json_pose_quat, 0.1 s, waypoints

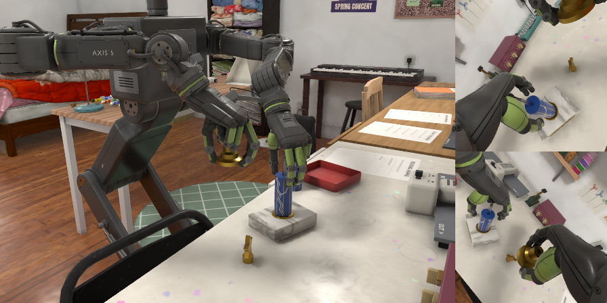R 530 -338 961, 0 1 -100, 93 37 0, 43, tips 15 16 124, 24 75 125, 6 74 125, -10 42 56, -22 42 51. L 558 -175 878, -1 0 -100, -87 50 1, 58, tips 15 -10 124, 24 -83 126, 6 -83 125, -10 -40 66, -22 -39 60. Base. Camera 944 -902 1211, -56 76 -32, 81 59 -2
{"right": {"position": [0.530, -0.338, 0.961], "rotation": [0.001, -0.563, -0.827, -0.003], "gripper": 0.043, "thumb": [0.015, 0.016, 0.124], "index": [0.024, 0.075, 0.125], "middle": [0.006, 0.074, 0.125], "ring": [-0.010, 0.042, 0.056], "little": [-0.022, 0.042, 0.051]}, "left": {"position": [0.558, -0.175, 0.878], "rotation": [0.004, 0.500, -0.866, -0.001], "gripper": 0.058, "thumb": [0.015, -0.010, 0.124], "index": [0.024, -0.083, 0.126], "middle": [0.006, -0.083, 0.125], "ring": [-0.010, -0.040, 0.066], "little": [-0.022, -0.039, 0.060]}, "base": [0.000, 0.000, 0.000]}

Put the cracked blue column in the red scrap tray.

{"right": {"position": [0.529, -0.338, 0.961], "rotation": [-0.001, -0.563, -0.826, -0.004], "gripper": 0.028, "thumb": [0.016, 0.027, 0.123], "index": [0.024, 0.070, 0.124], "middle": [0.006, 0.067, 0.124], "ring": [-0.010, 0.041, 0.058], "little": [-0.022, 0.042, 0.050]}, "left": {"position": [0.558, -0.174, 0.873], "rotation": [0.003, 0.500, -0.866, -0.001], "gripper": 0.057, "ring": [-0.010, -0.041, 0.066], "little": [-0.021, -0.039, 0.060]}}
